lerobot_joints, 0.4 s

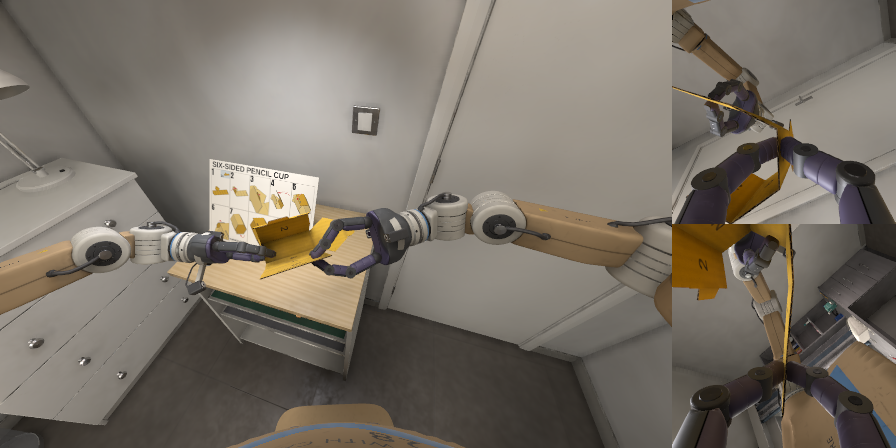R joints 73 39 -85 105 -14 40 -67, 314 16 383, -31 95 -4, -66 -25 -71, 0, tips 0 -5 145, 0 6 146. L joints 60 54 -77 93 -22 54 28, 379 120 308, -10 -99 -6, 41 1 -91, 0, tips 0 3 145, 0 -8 146. Torso joints 588. Camera 99 -2 661, 72 -2 -70, -3 -100 0
{"right_j1.pos": 72.6, "right_j2.pos": 38.9, "right_j3.pos": -85.0, "right_j4.pos": 105.4, "right_j5.pos": -13.9, "right_j6.pos": 40.1, "right_j7.pos": -67.2, "right_grip.pos": 0, "right_thumb_x.pos": 0.0, "right_thumb_y.pos": -5.1, "right_thumb_z.pos": 145.1, "right_index_x.pos": 0.0, "right_index_y.pos": 6.2, "right_index_z.pos": 145.8, "left_j1.pos": 59.6, "left_j2.pos": 53.8, "left_j3.pos": -77.1, "left_j4.pos": 93.4, "left_j5.pos": -21.5, "left_j6.pos": 53.6, "left_j7.pos": 28.2, "left_grip.pos": 0, "left_thumb_x.pos": 0.0, "left_thumb_y.pos": 3.2, "left_thumb_z.pos": 144.5, "left_index_x.pos": 0.0, "left_index_y.pos": -8.1, "left_index_z.pos": 145.6, "t1.pos": 587.6}

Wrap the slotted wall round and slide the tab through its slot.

{"right_j1.pos": 74.2, "right_j2.pos": 32.3, "right_j3.pos": -77.9, "right_j4.pos": 94.6, "right_j5.pos": -21.3, "right_j6.pos": 44.0, "right_j7.pos": -36.7, "right_grip.pos": 0, "right_thumb_x.pos": 0.0, "right_thumb_y.pos": 17.4, "right_thumb_z.pos": 130.5, "right_index_x.pos": 0.0, "right_index_y.pos": -27.8, "right_index_z.pos": 122.9, "left_j1.pos": 59.6, "left_j2.pos": 53.8, "left_j3.pos": -77.1, "left_j4.pos": 93.6, "left_j5.pos": -21.5, "left_j6.pos": 53.5, "left_j7.pos": 28.2, "left_grip.pos": 0, "left_thumb_x.pos": 0.0, "left_thumb_y.pos": -16.9, "left_thumb_z.pos": 132.5, "left_index_x.pos": 0.0, "left_index_y.pos": 25.7, "left_index_z.pos": 122.6, "t1.pos": 587.6}
